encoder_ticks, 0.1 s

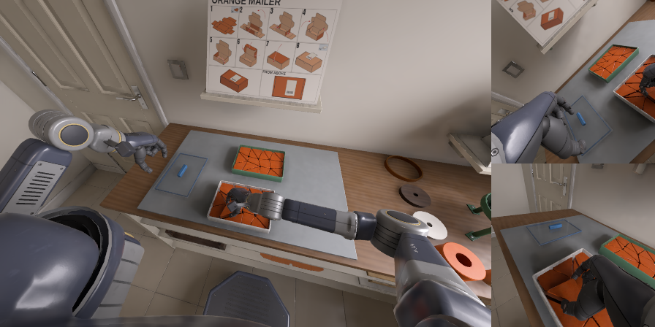R joints 19 54 -103 96 30 -43 74, 368 144 58, -23 39 -89, 86 51 0, 27, tips 15 18 125, 15 75 125, 7 45 63, -10 43 56, -22 42 50. L joints 100 73 -69 117 82 -79 2, 382 379 263, 0 0 -100, -99 17 0, 35, tips 15 -12 125, 15 -81 125, 7 -44 74, -10 -40 66, -21 -39 59. Torso joints 662. Base. Head 13 50. Camera 108 19 669, 63 14 -77, 23 -97 0
2259,2666,876,3140,2385,1559,2888,27,15,18,125,15,75,125,7,45,63,-10,43,56,-22,42,50,3190,2883,1259,3377,2984,1155,2070,35,15,-12,125,15,-81,125,7,-44,74,-10,-40,66,-21,-39,59,662,0,0,2048,2196,2616

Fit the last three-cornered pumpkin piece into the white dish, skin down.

2259,2666,876,3141,2385,1558,2888,30,15,15,125,15,78,125,7,45,62,-10,44,55,-22,42,50,3190,2883,1259,3377,2984,1155,2070,35,15,-12,125,15,-81,125,7,-44,74,-10,-40,66,-21,-39,59,662,0,0,2048,2196,2616
